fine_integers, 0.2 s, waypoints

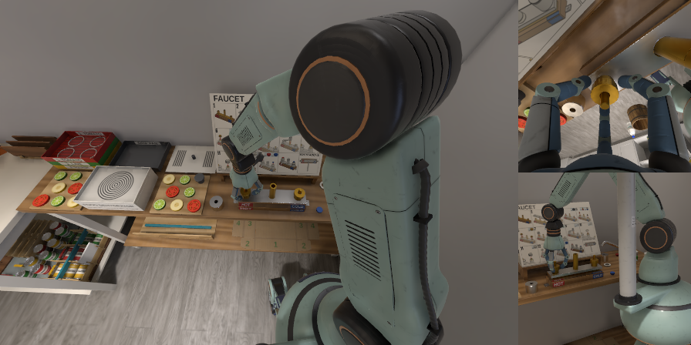R 374 215 85, -1 0 -100, -97 -26 1, 46, tips 0 -31 146, 27 16 147, -27 16 147. Base. Camera 43 202 689, 56 -7 -82, -12 -99 0
37448,21474,8494,24867,-19076,-112,4645,0,-3110,14644,2691,1557,14660,-2727,1575,14690,0,0,0

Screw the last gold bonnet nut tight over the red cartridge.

37425,21446,8507,24849,-19100,-113,3616,0,-2610,14644,2291,1257,14660,-2227,1275,14690,-8,-2,0
